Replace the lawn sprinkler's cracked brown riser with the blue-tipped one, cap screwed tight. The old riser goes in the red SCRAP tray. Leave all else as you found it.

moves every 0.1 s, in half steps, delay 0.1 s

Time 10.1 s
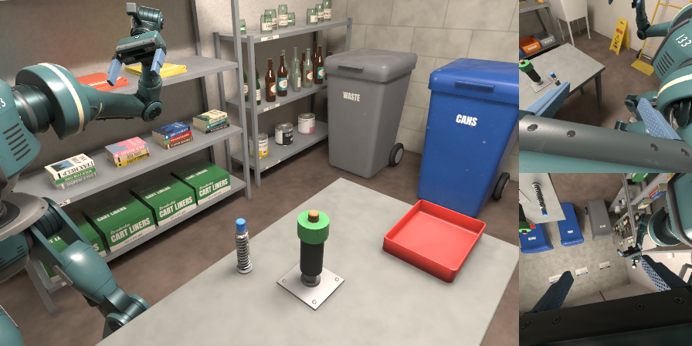C530 R400542342541529587410500543110e345594288 L421545449497550413403520515110e401585520

hold
B500501500
B501503499
B503506497
B504510496
B506513495
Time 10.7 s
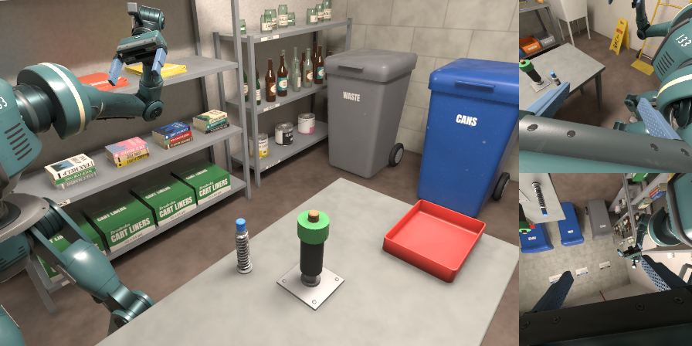C530 R400542343541529587410500543110e346594289 L422545449497550413403520515110e402585521

B507516494
B508519493
B509522491
B510525490
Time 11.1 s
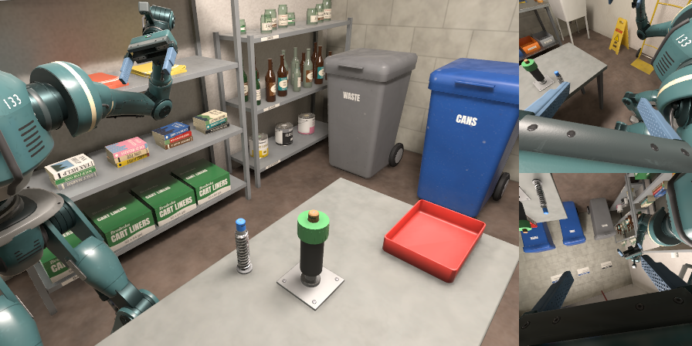C530 R405542346543529586410500545110e349594293 L429545452495550413403520517110e409585524

B512527489
B513529489
B514531488
B514533487
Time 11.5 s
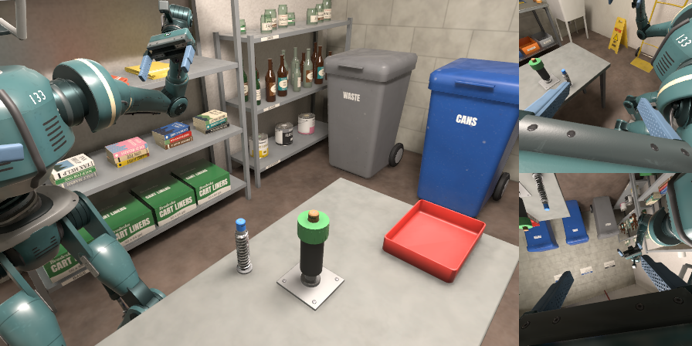C530 R412542351545529584412500547110e355594301 L440545457493550414404520520110e422585529

B515535486
B516537485
B516538485
B517539485
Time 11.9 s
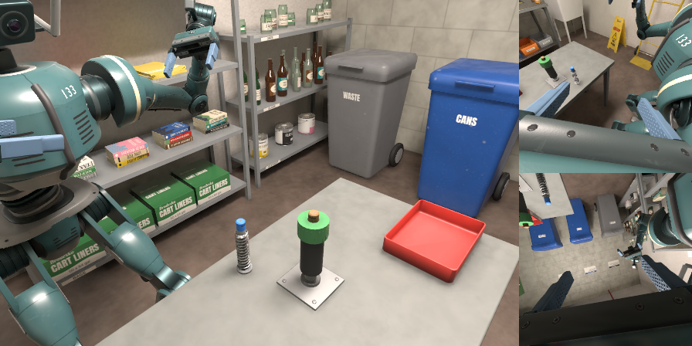C530 R422542358549529582414500551110e363594310 L454545463489550414405520523110e440585536

B517539485
B517540484
B517540484
B518540484
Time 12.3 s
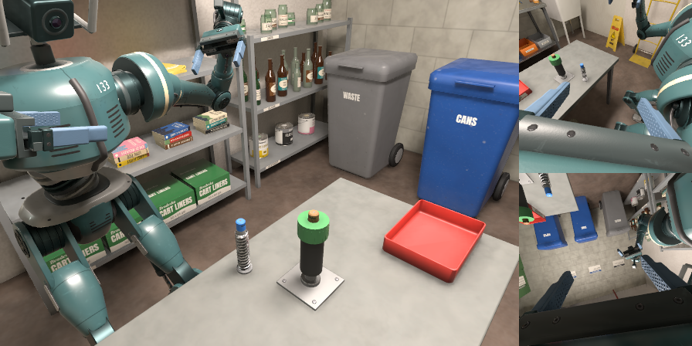C530 R434542366552529580416500555110e373594320 L471545469485550415406520528110e460585542

B518540484
B517540484
B516539485
B516537486
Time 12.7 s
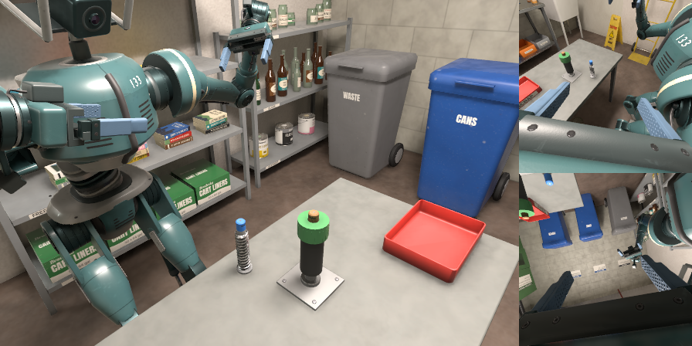C530 R447542372556529578419500559110e383594330 L488545474481550415407519532110e481585548

B516536486
B515535486
B514533487
B513531488
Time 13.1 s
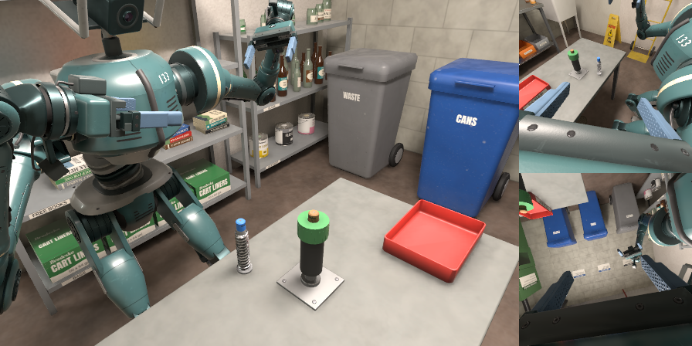C530 R459542378559529575422500562110e393594338 L504545478477550416409519536110e499585552

B513528489
B512526489
B510523490
B508521492
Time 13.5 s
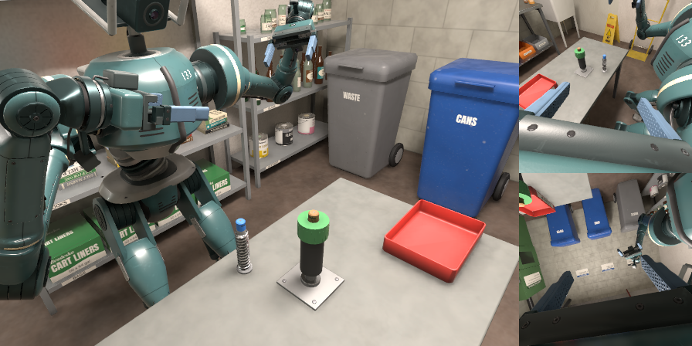C530 R468542382562529573424500565110e401594345 L517545480475550417410520539110e515585554

B507518493
B507515494
B506512495
B504509497
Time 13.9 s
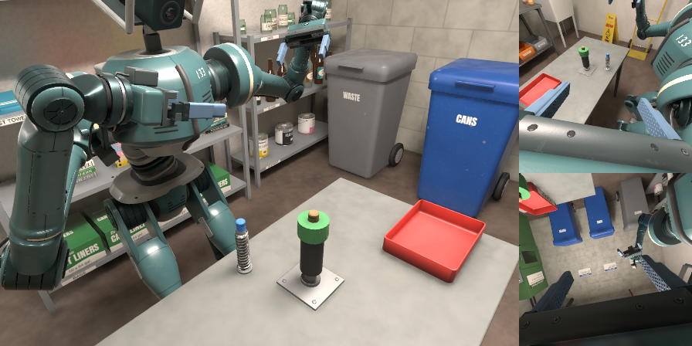C530 R474542385563529572425500566110e407594349 L525545482473550418411520541110e525585556

B502506498
hold
hold
hold
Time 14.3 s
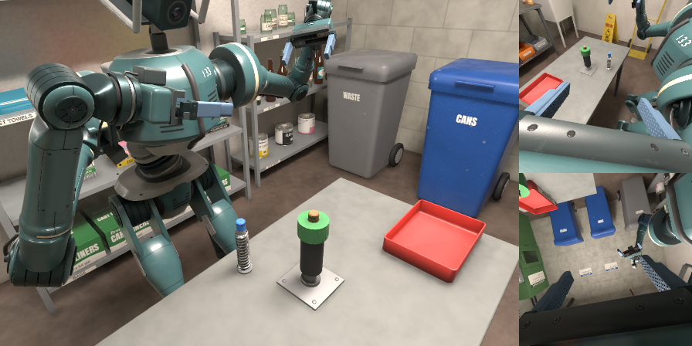C530 R476542386564529571426500567110e408594350 L528545482472550418411520542110e528585556

hold
L501500498
L504502495500498503500
L508504491502496504500e505502494
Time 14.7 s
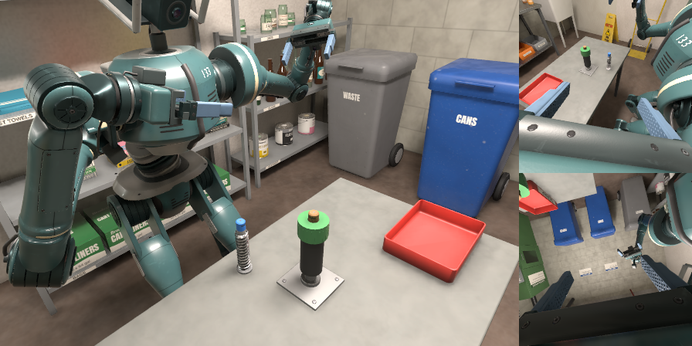C530 R476542386564529571426500567110e408594350 L528545482472550418411519542110e528585556

L510504488501496506500e508504491
L513506484502496507500e510506490
L516508480501494508500e510506488
L517508475502492510500e511506486
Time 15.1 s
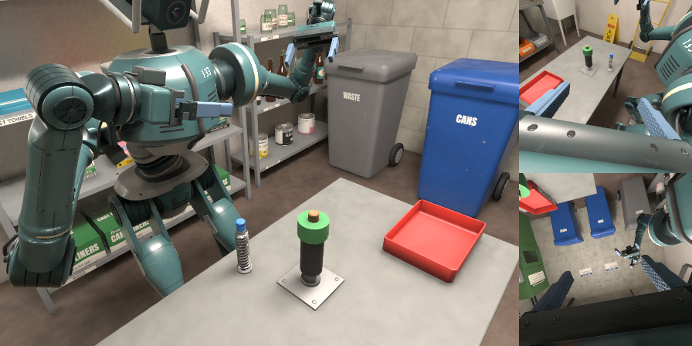C530 R476542386564529571426500567110e408594350 L530546479472549417409515539110e529586555

L518508471504490511500e515504484
L521512468503490513500e516504480
L523512462503490513500e517506483
L523514459504490514500e520504475
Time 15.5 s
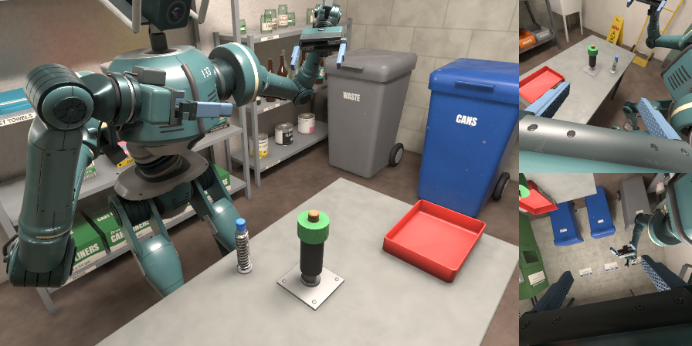C530 R476542386564529571426500567110e408594350 L534548473474548417406506533110e532587552

L522514456507488513500e523502475
L523516452507488513500e521502474
L521518448506486512500e521500474
L520518447508486512500e524500470
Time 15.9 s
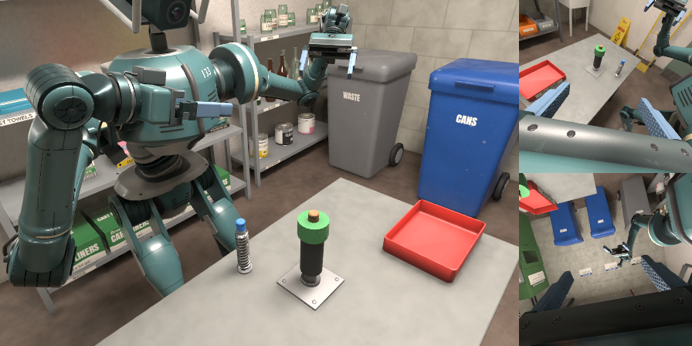C530 R476542386564529571426500567110e408594350 L539551463476550417403495525110e537587546

L518518443510486510500e525496472
L516520441508486509500e525494466
L515522440508486509500e524494468
L515522440509486508500e525490466
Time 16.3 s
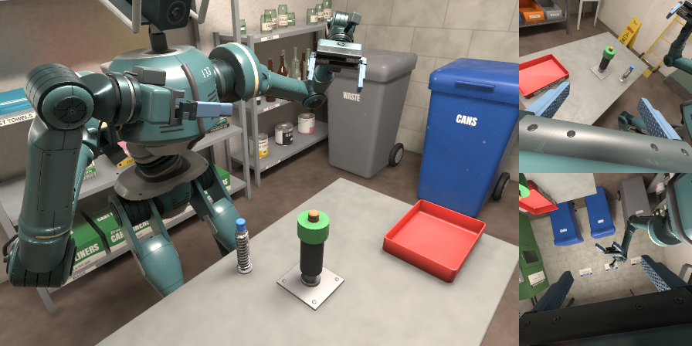C530 R476542386564529571426500567110e408594350 L543555451480553418402486515110e542587540

L513522439511484506500e525486469
L512522440509484505500e522484469
L510522444509484502500
L508522445510484500500e522478469
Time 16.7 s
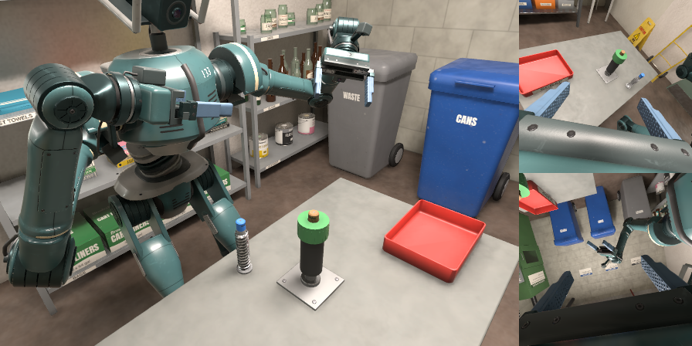C530 R476542386564529571426500567110e408594350 L546560438486558420402481503110e547584533

L509522448508484499500e520476475
L510522449507484498500e518474478
L511522455508484496500e516472480
L511522458508484493500e516472477
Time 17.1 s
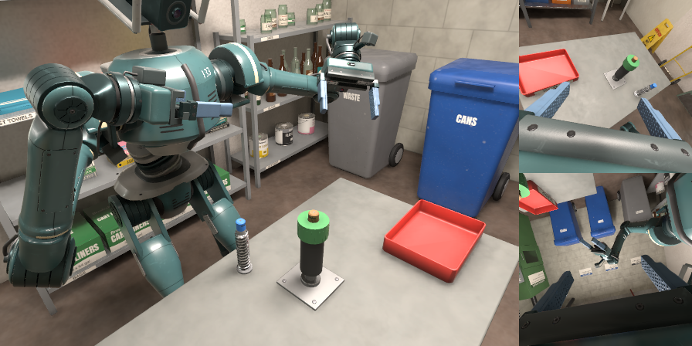C530 R476542386564529571426500567110e408594350 L548564426496563423402482490110e551579527

L510520462508484493500e515472481
L512520466505484494500e512472479
L513518472503486493500e508472486
L513516474503488493500e508472486
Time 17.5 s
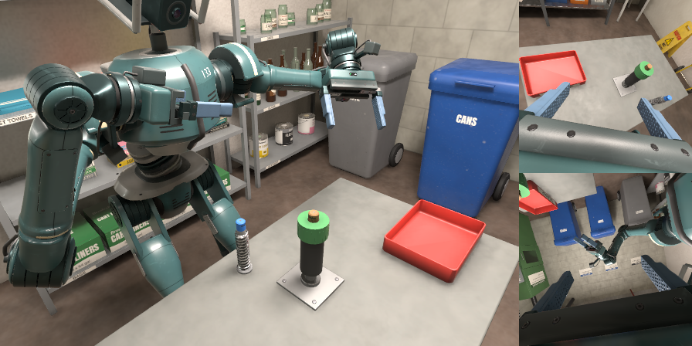C530 R476542386564529571426500567110e408594350 L550569418508567426403487478110e555573523

L513514477503488493500e508470491
L514514480502488491500e506474489
L513512484502490491500e505476491
L512512489502492491500e503478493
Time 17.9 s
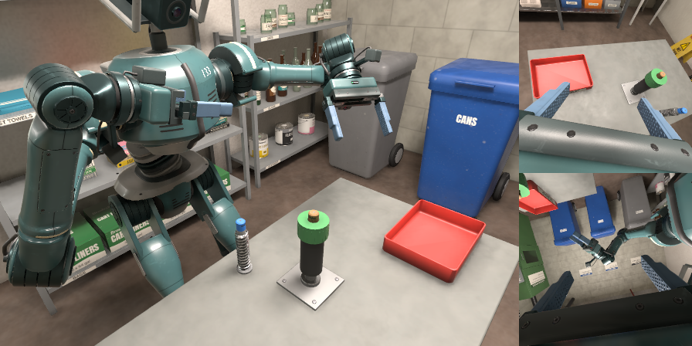C530 R476542386564529571426500567110e408594350 L553572414518568429405493469110e556567520

L512508489501492493500e504480495
L512508492501492493500e502480494
L511506493501494496500e502488494
L507504495501496496500e501486498
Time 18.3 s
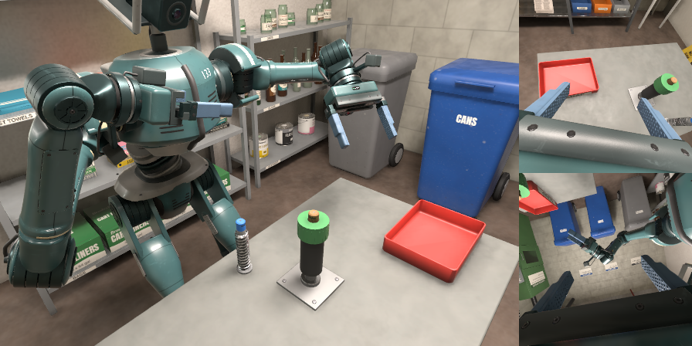C530 R476542386564529571426500567110e409594350 L555573411526567431407498464110e557562519

L505504497
L504500498500498497500
hold
hold
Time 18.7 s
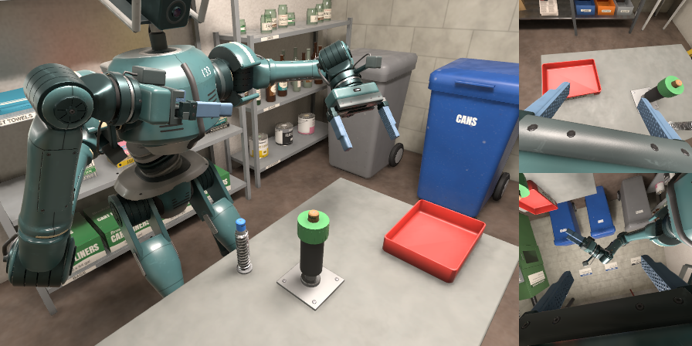C530 R476542386564529571426500567110e408594350 L557574411528567431407500462110e557561518

hold
R504500498497502503480 L500500500500500500460
R511500496495506509500 L500500500500500500460
R521502494492510519500 L500500500500498500460
R528504491490514525500 L499500502500498500461
